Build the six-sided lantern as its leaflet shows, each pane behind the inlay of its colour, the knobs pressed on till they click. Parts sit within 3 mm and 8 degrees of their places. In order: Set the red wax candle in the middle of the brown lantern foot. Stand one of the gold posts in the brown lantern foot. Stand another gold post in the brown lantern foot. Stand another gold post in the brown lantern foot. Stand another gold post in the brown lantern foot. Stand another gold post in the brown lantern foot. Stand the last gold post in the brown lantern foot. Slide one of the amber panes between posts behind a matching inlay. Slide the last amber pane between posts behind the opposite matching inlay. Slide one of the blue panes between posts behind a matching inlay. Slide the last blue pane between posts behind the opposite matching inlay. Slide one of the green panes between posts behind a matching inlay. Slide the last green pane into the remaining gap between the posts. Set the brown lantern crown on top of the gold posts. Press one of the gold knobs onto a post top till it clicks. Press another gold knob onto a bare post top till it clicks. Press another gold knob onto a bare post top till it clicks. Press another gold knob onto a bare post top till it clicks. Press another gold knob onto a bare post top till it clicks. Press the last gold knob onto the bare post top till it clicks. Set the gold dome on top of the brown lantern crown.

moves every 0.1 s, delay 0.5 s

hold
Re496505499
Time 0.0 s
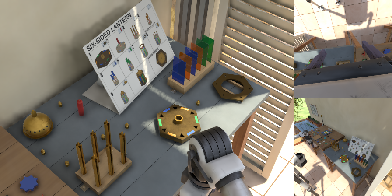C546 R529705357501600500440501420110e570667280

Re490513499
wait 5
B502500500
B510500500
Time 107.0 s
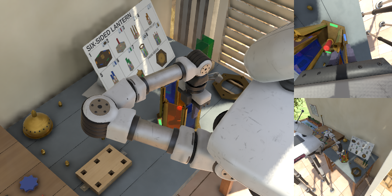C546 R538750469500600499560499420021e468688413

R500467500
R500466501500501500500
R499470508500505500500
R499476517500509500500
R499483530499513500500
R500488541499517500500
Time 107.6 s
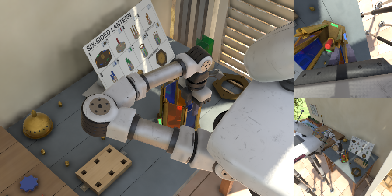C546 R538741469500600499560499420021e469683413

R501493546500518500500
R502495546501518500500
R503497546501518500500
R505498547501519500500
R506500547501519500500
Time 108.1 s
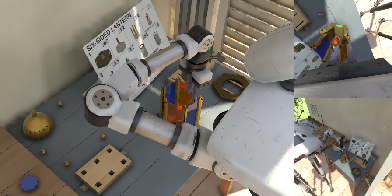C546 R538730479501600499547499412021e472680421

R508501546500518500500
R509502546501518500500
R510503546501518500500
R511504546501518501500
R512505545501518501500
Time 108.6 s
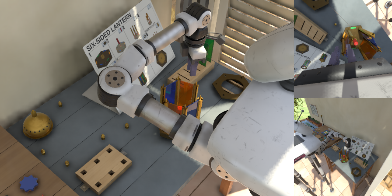C546 R539728504501600499514499401021e480682440

R513506545501518500500
R514507544501518500500
R515508544501519500500
R516510543501519500500
R517513541501518500500
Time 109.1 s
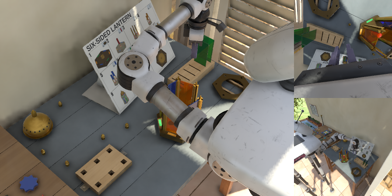C546 R544729528500600499481499402021e495684458

R517516538501517500500
R513517528501514501500
R509516516502509501500
R504510507502505500500
hold
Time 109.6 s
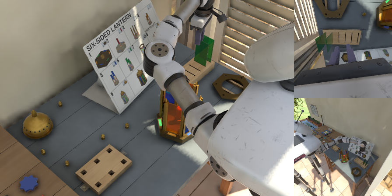C546 R552734554501600498446499416021e515688474

R500500501500500500500
hold
hold
R500511500
R500522500
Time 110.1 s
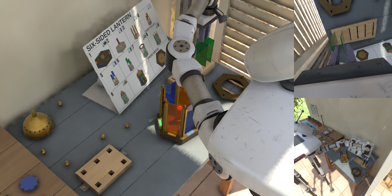C546 R556740562500600500433500425021e525691478

R500530500
R499531500
R499526499
R500518500
R500509500
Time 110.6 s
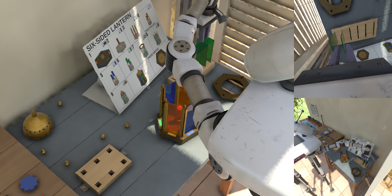C546 R556743562500600499434500425021e525693478

hold
hold
R500499500500500500479
hold
hold
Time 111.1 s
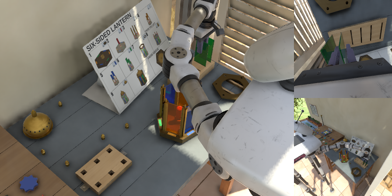C546 R556756562500600499434500425021e524699478

hold
hold
hold
hold
hold
R500487500
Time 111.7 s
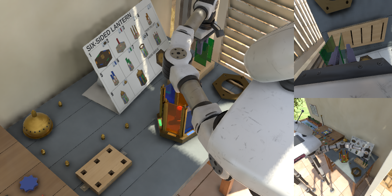C546 R556756562500600499434500425010e524699478

R500473499
R500462495500503500500
R499458489500506500500
R496457478501509500500
R494458466501511500500e465481480
R492462458501512500500e461485477
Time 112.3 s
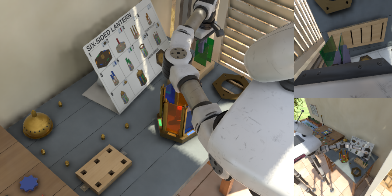C546 R556753562500600500434500425002e524696478

R492467454501513500500
R492470452500513501500
R492472450500512501500
R492474449501512501500e470476466
R492476448501512500500e471475463
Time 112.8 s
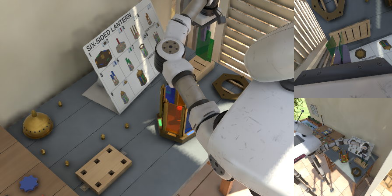C546 R555731551500600502424501436002e510686470

R492477447500512500500
R491479447500513500500
R491482447500513501500
R491484446500512501500
R491488446501512501500
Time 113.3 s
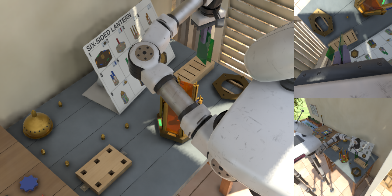C546 R550714522499600505410501457002e493675453

R491493449501512501500e481497462
R494501460500509501500e486492465
R496508474499506500500e491496476
R498507488
R500503497500501500500
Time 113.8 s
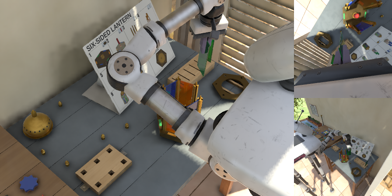C546 R546705496499600507403501476002e480673435

R500500500
hold
hold
R500500500
R500503500
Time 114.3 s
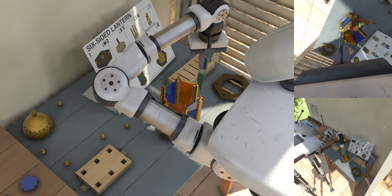C546 R544706481499600508401500488002e476672424

R500507500
R500510501
R500510502
R500509501
R500507501
R500505499
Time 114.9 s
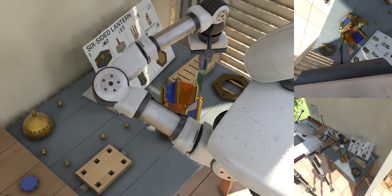C546 R544707481499600508401500488002e475672424

R500503497
R500502497
R500504499499500499500
R500505501498500499500
R500505503497500500500
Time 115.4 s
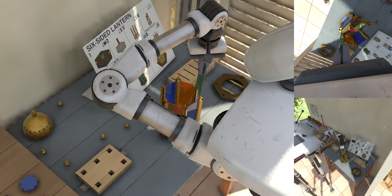C546 R544712481499600508401500488002e475674424

R500503503
R500501502499500500500
hold
hold
R500511502497500500500
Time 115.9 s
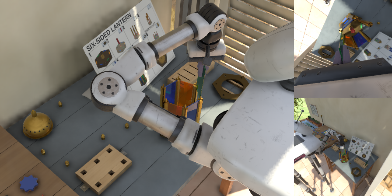C546 R544714481500600506401501488002e475675425

R499524504495500499500
R499537504496500499500
R500546502
R501549500
R500547500
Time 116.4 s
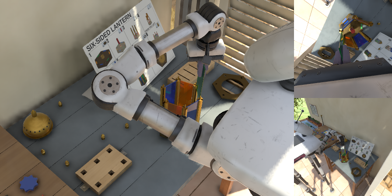C546 R544716482500600503401500488002e475676426

R500539500
R500529500
R500519500
R500513499
hold
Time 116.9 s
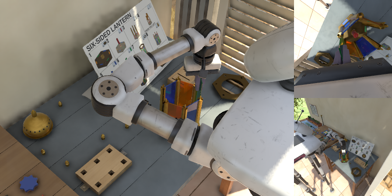C546 R544737483501600499401500488002e473688429

R500502500
hold
hold
R500501501500501500519
hold
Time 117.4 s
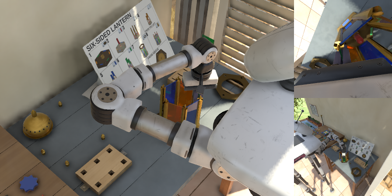C546 R544750483501600499401501488002e472692429

R500501500500500500500
hold
hold
hold
hold
hold
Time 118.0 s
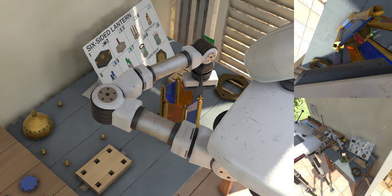C546 R544750483501600499401500489003e472692429

R500487500
R500474500
R500466500
R500464501
R502465508500497500500
R505468518500493500500
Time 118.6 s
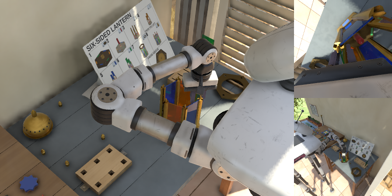C546 R544748483501600499401501489021e472692429

R508474532499490500500
R510482545500489500500
R512489552500488500500
R512494553500488500500
R512499554501488500500
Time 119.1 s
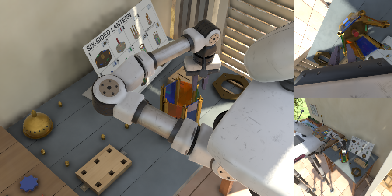C546 R545730486501600499401500484021e475682431

R512502554501488501500
R513504555501488501500
R513506555501488500500
R512509554501488500500
R511511553501488500500
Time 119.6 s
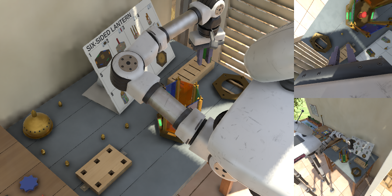C546 R551724516501600499408500461021e489677450

R512513553501488500500
R512515553501488501500
R512519551501488501500
R510521547501488500500
R507523535501491500500
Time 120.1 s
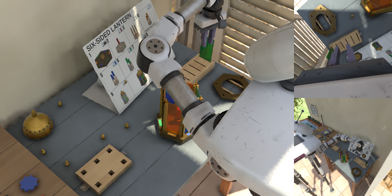C546 R557728545501600498419500441021e508679468

R504521522502493501500
R502514511
R500506505
hold
hold
